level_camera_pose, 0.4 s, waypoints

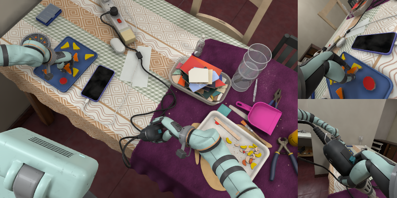R 74 995 361, -66 75 -10, -36 -19 91, 22, tips 13 17 103, 17 54 106, 2 49 104. L -243 1111 662, 0 100 -1, -75 -1 -66, 6, tips 13 -26 105, 13 -53 106, 6 -36 57. Base. Camera 1155, 6 90 44, 100 -7 0
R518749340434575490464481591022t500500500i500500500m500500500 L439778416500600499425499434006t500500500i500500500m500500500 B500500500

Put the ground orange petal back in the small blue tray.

R519748340435575490464481591007t502510498i500492498m501499500 L429783419500600500417500444000t500496499i501504499
